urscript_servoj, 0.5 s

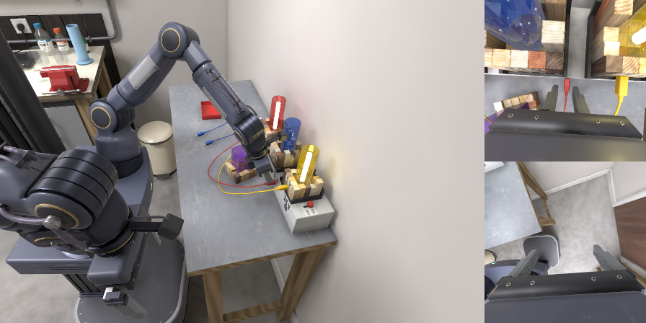R joints -9 -15 -17 103 -23 81 -8, 313 -370 293, 14 0 -99, 0 -100 0, 110. L joints -15 49 10 86 -54 47 66, 582 56 76, 35 6 -94, 18 -98 0, 28. Torso joints 509. Base. Camera 452 -573 754, 5 72 -70, 100 -3 4
servoj([-0.1526, -0.2696, -0.3005, 1.7998, -0.4029, 1.4101, -0.1422]) # right
rq_move(0) # right
servoj([-0.2542, 0.8483, 0.1787, 1.5038, -0.9382, 0.8226, 1.1473]) # left
rq_move(190) # left
set_torso([0.509])
set_base([0.000, 0.000, 0.0000])

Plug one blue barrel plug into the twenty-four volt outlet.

servoj([0.0034, 0.5913, 0.4212, 1.7086, -0.8123, 0.7823, 0.4728]) # left
set_base([0.000, 0.000, -0.0001])
